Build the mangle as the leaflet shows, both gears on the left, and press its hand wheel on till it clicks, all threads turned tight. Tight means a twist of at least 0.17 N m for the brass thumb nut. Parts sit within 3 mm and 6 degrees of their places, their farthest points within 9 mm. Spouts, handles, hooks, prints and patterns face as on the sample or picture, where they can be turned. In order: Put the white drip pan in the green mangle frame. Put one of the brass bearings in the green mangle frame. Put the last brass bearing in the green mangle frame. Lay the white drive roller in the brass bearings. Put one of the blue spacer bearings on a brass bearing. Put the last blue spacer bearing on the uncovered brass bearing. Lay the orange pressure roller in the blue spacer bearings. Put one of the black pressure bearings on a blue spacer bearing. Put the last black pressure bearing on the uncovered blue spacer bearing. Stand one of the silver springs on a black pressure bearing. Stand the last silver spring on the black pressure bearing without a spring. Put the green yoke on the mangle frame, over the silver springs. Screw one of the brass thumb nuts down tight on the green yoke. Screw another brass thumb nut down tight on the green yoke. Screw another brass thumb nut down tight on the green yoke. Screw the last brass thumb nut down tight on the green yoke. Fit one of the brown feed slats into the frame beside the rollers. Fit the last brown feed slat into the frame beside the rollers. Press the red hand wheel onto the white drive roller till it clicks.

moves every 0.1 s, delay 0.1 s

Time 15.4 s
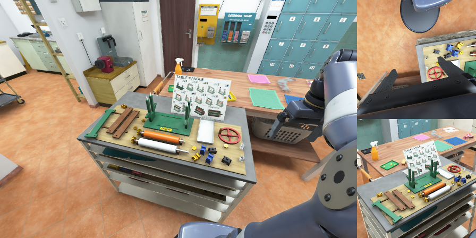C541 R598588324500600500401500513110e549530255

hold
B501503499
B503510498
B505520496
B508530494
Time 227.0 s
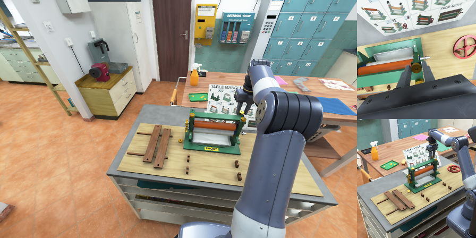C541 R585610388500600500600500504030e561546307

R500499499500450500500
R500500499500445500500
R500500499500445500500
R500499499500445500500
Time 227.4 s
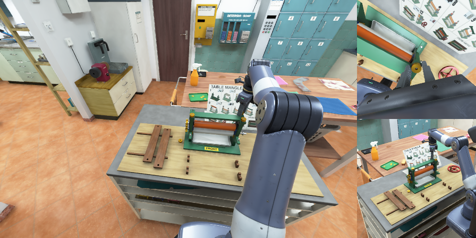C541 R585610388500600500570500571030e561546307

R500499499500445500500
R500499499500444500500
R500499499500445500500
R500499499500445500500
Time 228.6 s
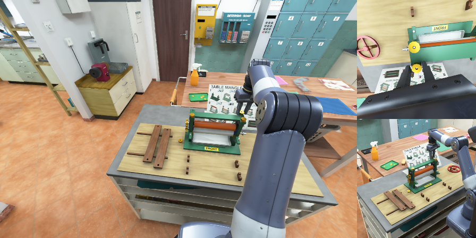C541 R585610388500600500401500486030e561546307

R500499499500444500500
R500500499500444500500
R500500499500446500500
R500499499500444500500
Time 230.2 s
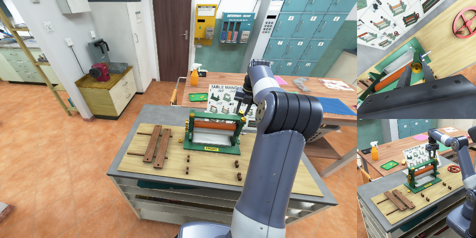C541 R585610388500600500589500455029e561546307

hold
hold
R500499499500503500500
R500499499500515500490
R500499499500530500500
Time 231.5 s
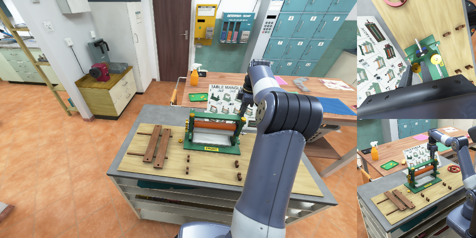C541 R585610388500600500458500409024e561546307

R500499499500556500500
R500499499500555500500
R500499499500555500500
R500499499500556500500
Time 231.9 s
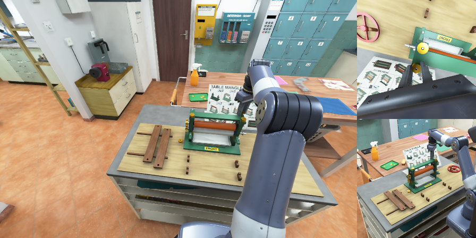C541 R585610388500600500405500470024e561546307

R500499499500555499500
R500499499500556499500
R500499499500556499500
R501499499500555499500
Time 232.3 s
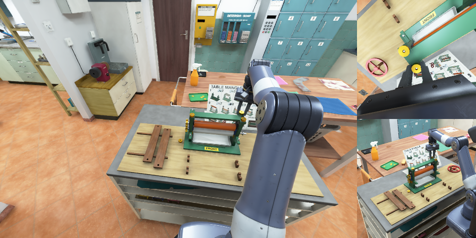C541 R585610388500600500414499550024e561546307

R501499499500555499500
R501499499500556499500
R501499499500556500500
R501499499500554500500
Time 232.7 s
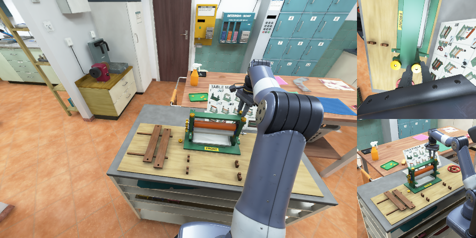C541 R585610388500600501479499598024e561546307

R501499499499555500500
R500499499499556500500
R500499499500556500500
R500499499500555500500
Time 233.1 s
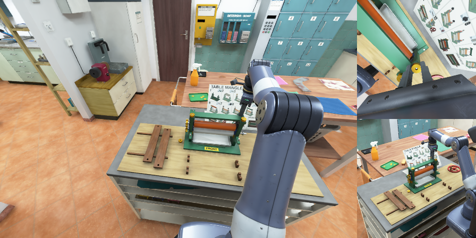C541 R585610388500600501558500581024e561546307

R501499499500554500500
R501499499500554500500
R501499499500548500500
R500499499500537500500
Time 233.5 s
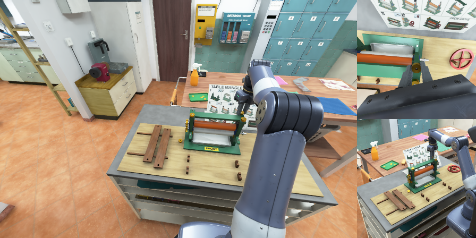C541 R585610388500600501599500515024e561546307

R500499499500522500500
hold
hold
hold
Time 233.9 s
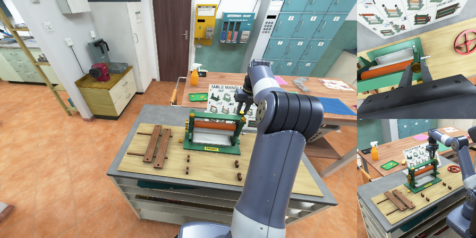C541 R585610388500600501599500488024e561546307

R500499499500500500510
R500499499500500500507
hold
hold
R500499499500492500500
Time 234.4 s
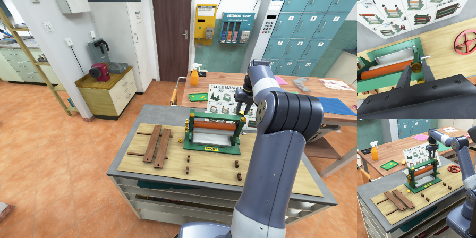C541 R585610388500600501599500488031e561546307

R501499499500478500500
R501500498500463500500
R500500498500452500500
R500499499500446500500
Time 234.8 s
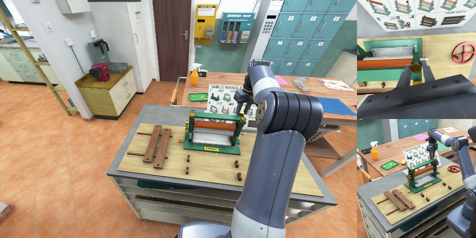C541 R585610388500600500598500518031e561546307

R500499499500445500500
R500499499500445500500
R500499499500445500500
R500499499500445500500
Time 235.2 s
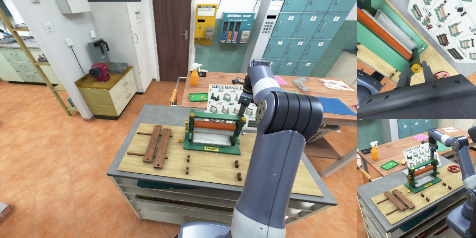C541 R585610388500600500554500584031e561546307

R500499499500445500500
R500499499500445500500
R500499499500444500500
R500500499500444500500
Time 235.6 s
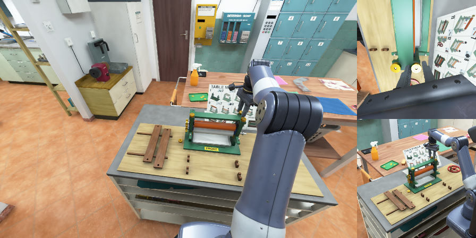C541 R585610388500600500475500597031e561546307

R500500499500445500500
R500499498500445500500
R500499498500445500500
R501499499500445500500
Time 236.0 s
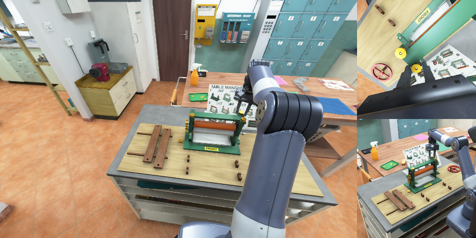C541 R585610388500600501411500546031e561546307

R501499499499444500500
R500499499499445500500
R500500499500445500500
R500500499500445500500
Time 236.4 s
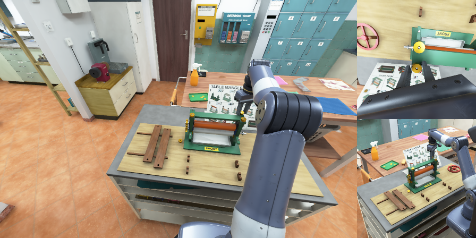C541 R585610388500600500406500466031e561546307

R500499499500445500500
R500499499500445500500
R500499499500445501500
R500499499500445501500
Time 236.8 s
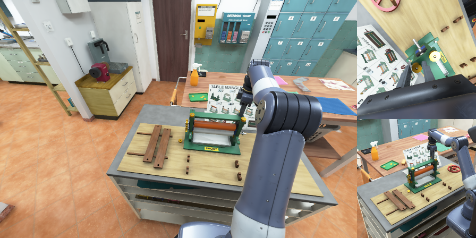C541 R585610388500600500462500408031e561546307

R500499499500446500500
R500499499501445500500
R500499499501444500500
R501499498500449500500
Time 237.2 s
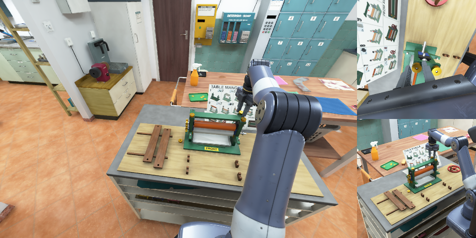C541 R585610388500600500542500409031e561546307

R500499498500457500500
R500500499500470500500
R500499499500486500500
hold
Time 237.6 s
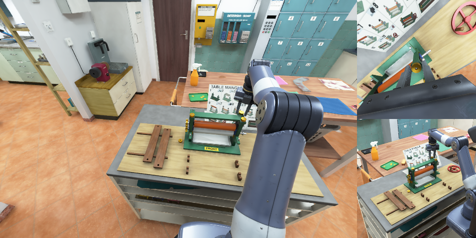C541 R585610388500600500588500453031e561546307

R500499499
R500500499500500500487
hold
hold
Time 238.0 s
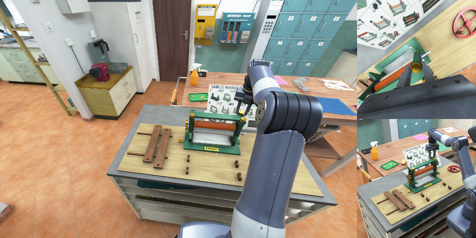C541 R585610388500600500590500456026e561546307

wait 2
R500499499500501500492
R500499499500509500500
R500499499500522500500
R500499499500537500500
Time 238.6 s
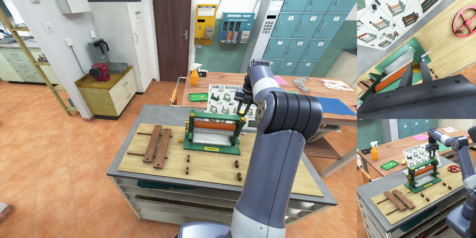C541 R585610388500600500587500451023e561546307

R500499499501548500500
R500499499501554500500
R500499499500555500500
R500499499500555500504
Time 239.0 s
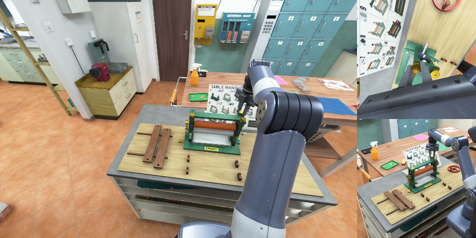C541 R585610388500600501539501408022e561546307

R500499499500555500500
R500499499500555500500
R500499499500555500500
R500499499500555500500
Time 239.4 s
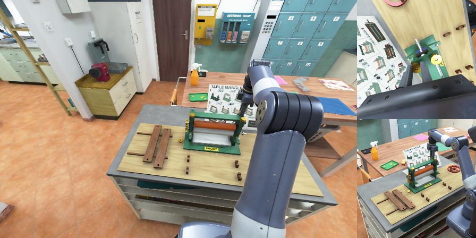C541 R585610388500600501458500409022e561546307

R500499499500555500500
R500499499500556500500
R500499499500556500500
R500499499500555500500
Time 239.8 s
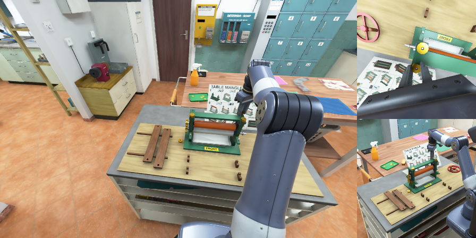C541 R585610388500600500404500470022e561546307

R500499499500555500500
R500499499500555500500
R500499499500555500500
R500499499500555500500
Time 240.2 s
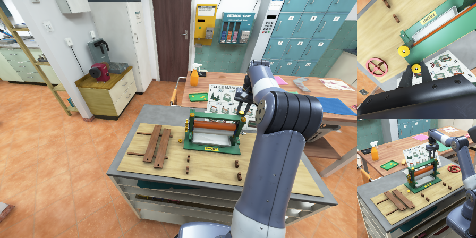C541 R585610388500600500413500550022e561546307

R500499499500555500500
R500499499500555500500
R501499499500555500500
R501499499500556500500
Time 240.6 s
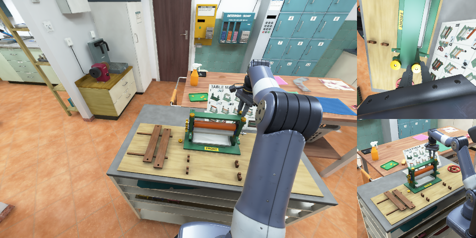C541 R585610388500600500478500598022e561546307

R501499499500555499500
R500499499500556499500
R500499499500556499500
R500499499500555500500
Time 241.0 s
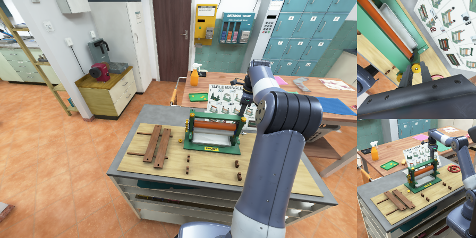C541 R585610388500600500558500581022e561546307

R500499499500555500500
R500499499500551499500
R500499499500544499500
R500499499500529500500
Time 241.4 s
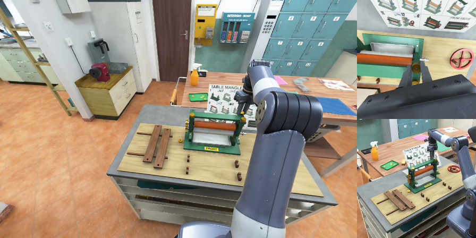C541 R585610388500600500599500514022e561546307

R500499499500513500500
hold
hold
R500499499500500500510
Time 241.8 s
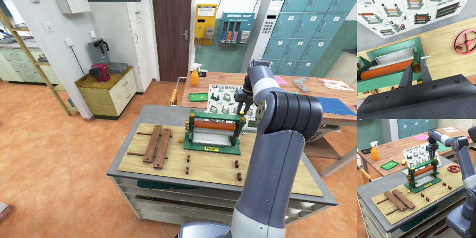C541 R585610388500600500599500488022e561546307

R500499499500500500508
hold
hold
R501499499500498500500
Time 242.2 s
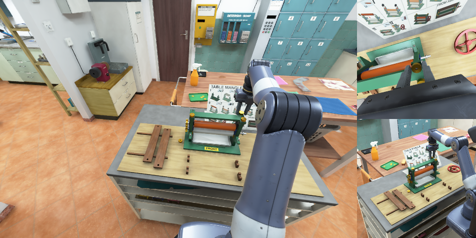C541 R585610388500600500599500487030e561547307

R501499499500489500500
R500499499501477500500
R500499498501462500500
R500499498500450500500
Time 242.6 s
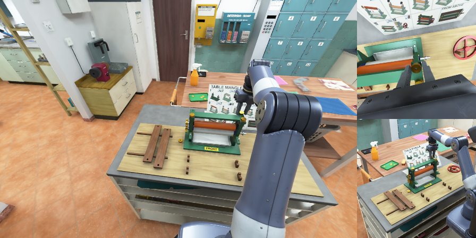C541 R585610388500600500600500505030e561546307

R500500499500446500500
R500500499500447500500
R500499499500446500500
R500499499500445500500
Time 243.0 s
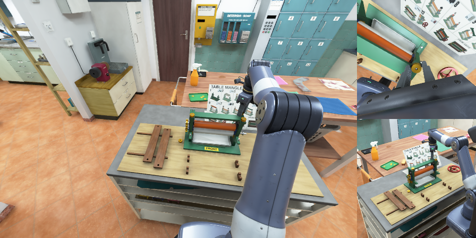C541 R585610388500600500568500573030e561546307

R500499499500446500500
R500499499500446500500
R500499499500445500500
R500499499500445500500
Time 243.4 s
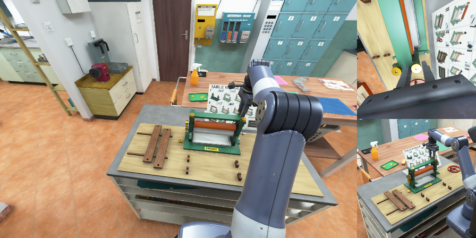C541 R585610388500600500493500600030e561546307

R500499499500445500500
R500500499500446500500
R501500499500446500500
R501499498500446500500
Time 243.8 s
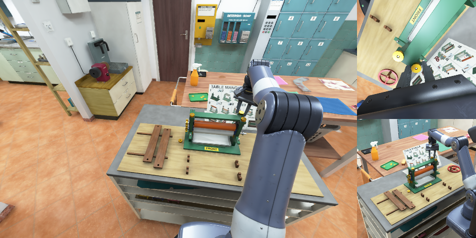C541 R585610388500600500422500562030e561546307

R500499498500446500500
R500499499500445500500
R500499499499444500500
R500500499499447500500
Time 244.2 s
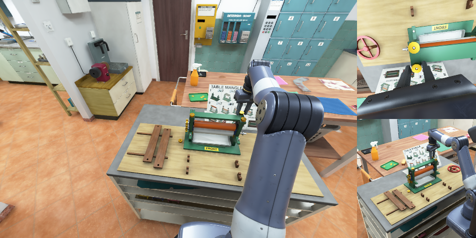C541 R585610388500600501401500486030e561546307

R500500499500457500500
R500499499500469500500
R500498499500483500500
R500499499
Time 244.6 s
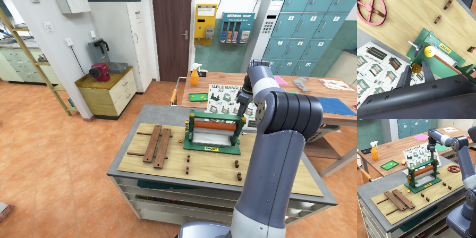C541 R585610388500600500430500429030e561546307

hold
R500499499500501500488
hold
hold
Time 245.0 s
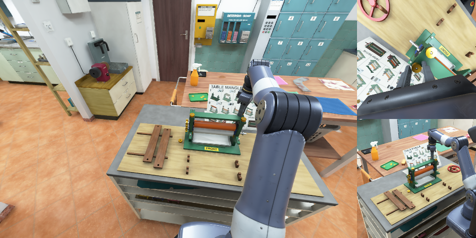C541 R585610388500600500433500425029e561546307

hold
R501500499501502500491
R501500499501511500500
R501500499500523500500
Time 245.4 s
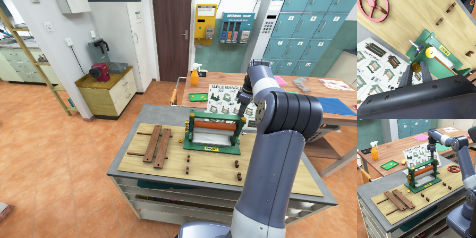C541 R585610388500600500431500428023e561546307

R500500499500538500500
R500500499500549500500
R500500499500553500500
R500500499500553500504
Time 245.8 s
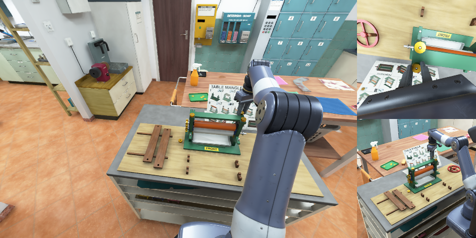C541 R585610388500600500402500480022e561546307

R500500499500555500500
R500500499500556500500
R500500499500555500500
R500500499500556500490
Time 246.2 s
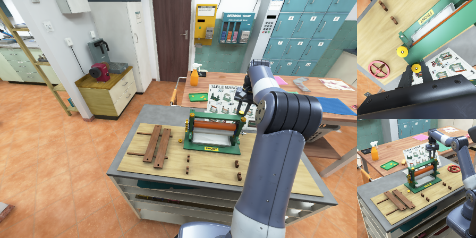C541 R585610388500600500417500556025e561546307

R500500499500555500490
R500499499500555500500
R500499499500555500500
R500499499501557499490
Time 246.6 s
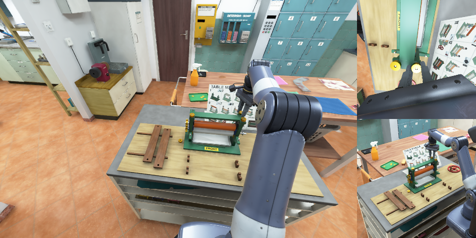C541 R585610388499600500483500599024e561547307

R500499499501557499490
R500499499500556500490
R500499499500556500500
R501500499500555500500
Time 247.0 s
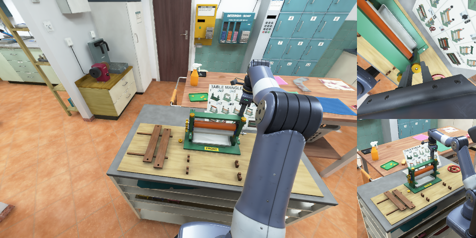C541 R585610388500600500560500580024e561546307

R500500499500545500500
R500500499500532500500
R500499499500517500500
R500499499500507500500
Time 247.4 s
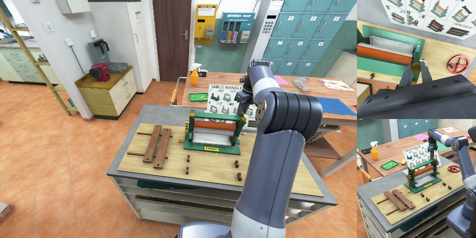C541 R585610388500600500594500534023e561546307

hold
hold
R500499499500502500510
hold
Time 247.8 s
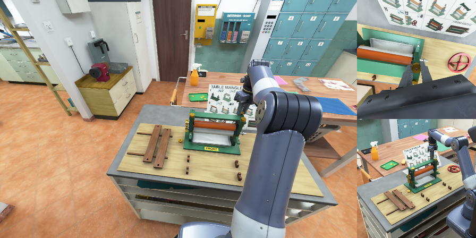C541 R585610388500600500595500532023e561547307

hold
hold
R501498499
R501490498
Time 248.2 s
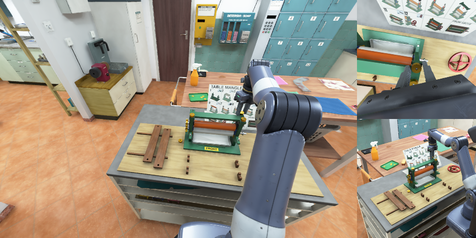C541 R585610388500600500595500531033e561547307

R499480498500499500506
R492473499500493499500
R483471499500485499500
R469478498500472499500
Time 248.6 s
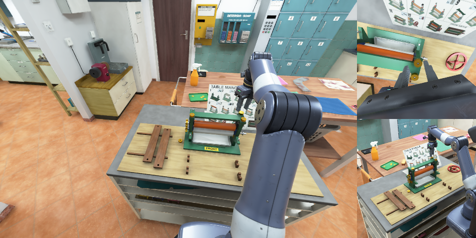C541 R583601388501600500593500537039e560546307

R458488498499462498500
R453493498498458497500
R451494498498456498500
R452494497497456498500
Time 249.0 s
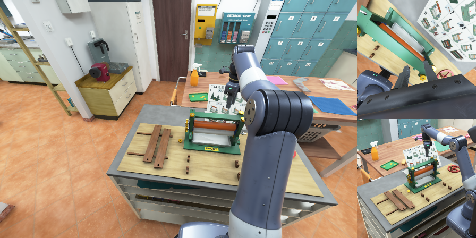C541 R565596388504600499558498581039e553543305

R453494497497457498500
R452496498497457499500
R452497498496456499500
R454503498495457498500
